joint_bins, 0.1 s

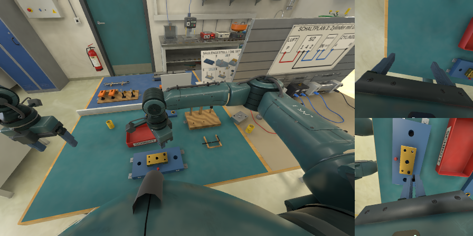R joints 84 16 -91 105 83 -89 -25, 378 4 113, 0 0 -100, 92 40 0, 9. L joints 110 73 -115 109 -86 83 34, 410 369 151, 0 0 -100, 0 -100 0, 95. Torso joints 432. Base. Head -10 45. Camera 109 -14 520, 70 -12 -71, -17 -99 0

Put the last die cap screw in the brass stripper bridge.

128 118 125 125 128 130 115 0 128 128 128 128 128 128 128 220 128 128 128 128 128 128
